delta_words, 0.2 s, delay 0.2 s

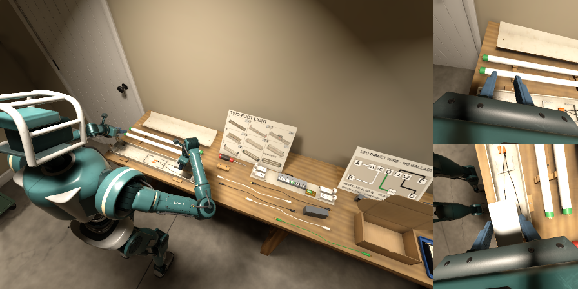R -177 904 636, -32 94 12, 36 1 93, 55. L -599 902 892, 34 67 66, 90 -1 -44, 37. Base. Camera 1050, 1 76 65, 100 -1 0

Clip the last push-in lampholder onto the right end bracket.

R right 0 close 10 L right 0 B507569498
